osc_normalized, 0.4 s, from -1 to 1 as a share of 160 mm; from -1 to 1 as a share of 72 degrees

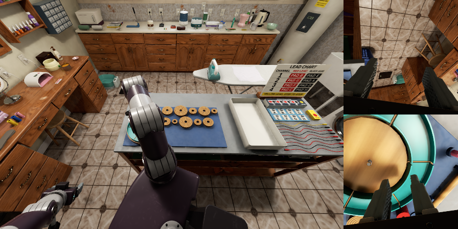R 375 -517 101, 12 -13 -98, 89 -43 16, 34. L 428 19 212, 49 -26 -83, 83 42 37, 76. Base. Head -69 52. Camera -32 -73 850, 22 -57 -79, -93 -36 0

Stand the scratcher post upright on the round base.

[0.218, -0.575, -0.073, -0.088, -0.040, -0.421, 0.35, 0.006, -0.437, -0.009, -0.029, -0.231, -0.322, -0.49, 0.000, 0.000, 0.000, 0.000, 0.000]
